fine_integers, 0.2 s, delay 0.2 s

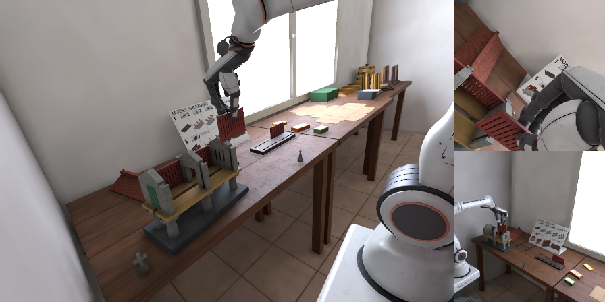R 532 -44 1109, 3 -22 -98, 100 -2 4, 0, tips 21 54 176, 34 75 178, 9 76 177, -14 60 79, -31 59 72. Base. Camera 87 458 1255, 64 -67 -38, -75 -65 -13
53228,-4387,110852,21135,20640,-1898,23,2133,5388,17593,3359,7496,17799,851,7587,17746,-1439,6015,7949,-3122,5918,7237,0,0,0

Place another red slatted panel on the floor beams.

54405,2684,109229,21097,20803,-1884,0,2355,7648,16745,3059,6247,17302,778,6525,17235,-1470,6056,7901,-3065,5910,7239,-4,3,1
